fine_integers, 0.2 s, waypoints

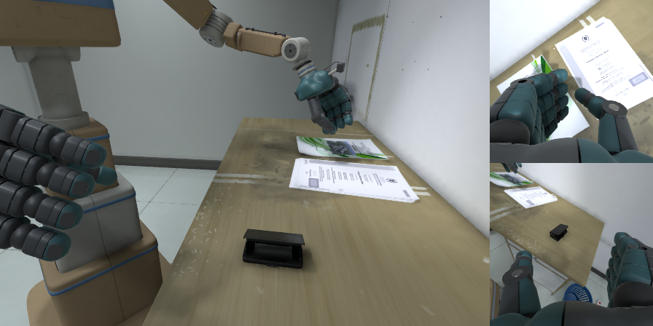R 594 -75 195, 48 76 -43, 87 -37 32, 156, tips 0 -96 181, 43 93 184, 14 93 184, -14 93 184, -43 93 184. L 498 655 118, 53 15 -83, 11 -99 -11, 12, tips 0 21 180, 43 -18 183, 14 -18 183, -14 -18 183, -43 -18 183. Camera 935 -125 345, -68 62 -39, 67 74 1
59412,-7535,19494,-18642,-15265,-14345,15640,0,-9582,18063,4273,9285,18368,1424,9285,18368,-1424,9285,18368,-4273,9285,18368,49834,65495,11804,-28818,-1162,-8397,1230,0,2055,18004,4273,-1755,18330,1425,-1755,18330,-1424,-1755,18330,-4273,-1755,18330

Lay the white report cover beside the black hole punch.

59413,-7503,19499,-18631,-15258,-14361,15640,0,-9581,18064,4273,9284,18368,1424,9284,18368,-1424,9284,18368,-4273,9284,18368,47563,71753,10775,-28809,-8460,-8484,1233,0,2076,17996,4273,-1698,18337,1424,-1698,18337,-1424,-1698,18337,-4273,-1698,18337
